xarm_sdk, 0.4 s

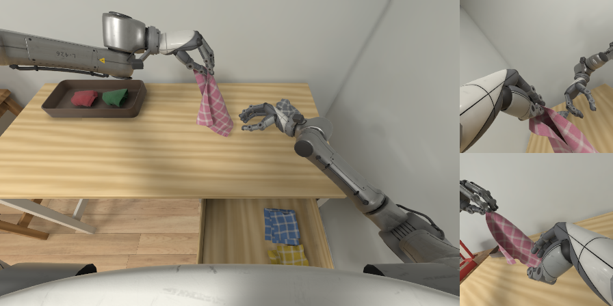R 592 -50 1021, -6 92 -38, 99 8 5, 30, tips 15 28 134, 25 74 135, 6 73 135, -11 74 131. L 660 66 1173, 11 -52 -85, -18 83 -53, 0, tips 17 -43 135, 27 -56 136, 6 -54 137, -11 -52 132. Base. Head 0 56. Camera 127 0 1519, 56 0 -83, 0 -100 0
right.set_servo_cartesian([592.0, -50.3, 1020.8, 171.9, -67.7, 102.3])
right.set_gripper_position(243)
right.move_thumb(14.8, 27.7, 133.9)
right.move_index(24.7, 73.5, 135.2)
right.move_middle(6.5, 73.5, 135.0)
right.move_ring(-11.2, 74.3, 131.3)
left.set_servo_cartesian([660.0, 65.7, 1173.1, -147.8, -0.3, -167.9])
left.set_gripper_position(0)
left.move_thumb(17.2, -43.2, 135.3)
left.move_index(26.5, -55.5, 136.1)
left.move_middle(6.4, -53.8, 137.1)
left.move_ring(-11.1, -51.7, 131.8)
base.move(0.0, 0.0, 0.0)
head.move(0.1, 55.9)

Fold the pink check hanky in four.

right.set_gripper_position(244)
right.move_thumb(15.2, 27.3, 134.0)
right.move_index(24.7, 73.4, 135.2)
right.move_middle(6.5, 73.4, 135.1)
right.move_ring(-11.3, 74.2, 131.3)
left.set_servo_cartesian([660.3, 64.0, 1173.1, -147.8, -0.2, -167.8])
left.move_thumb(19.2, -60.9, 129.1)
left.move_index(22.8, -46.4, 132.0)
left.move_middle(5.8, -46.3, 133.2)
left.move_ring(-11.1, -51.9, 131.7)
base.move(0.0, -0.1, 0.0)
